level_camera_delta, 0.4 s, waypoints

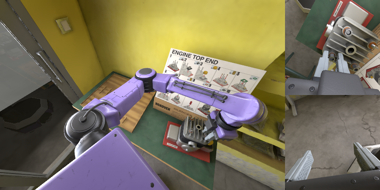R 83 1003 -391, -61 57 -55, -68 0 74, 94. L 284 460 162, 0 100 0, 6 0 100, 21. Base. Head 48 50. Camera 1490, 0 77 64, 100 0 0

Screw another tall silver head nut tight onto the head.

R499500500 L500500500500374500500 B500500500
